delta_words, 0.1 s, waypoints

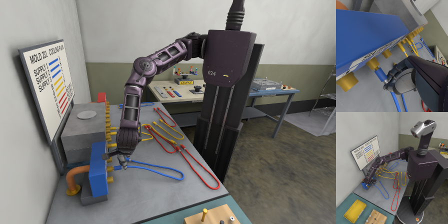R -148 493 489, 12 99 -5, -50 10 86, 4, tips 13 27 106, 20 46 105, 5 42 107, -9 36 47, -18 35 43. Base. Camera 572, 3 44 90, 100 -7 0

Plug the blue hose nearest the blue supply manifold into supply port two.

R left 16 up 2 near 6 cw 1 tipleft 1 close 4t502529488i497489495m499486492r500500500l501499500 B501500500
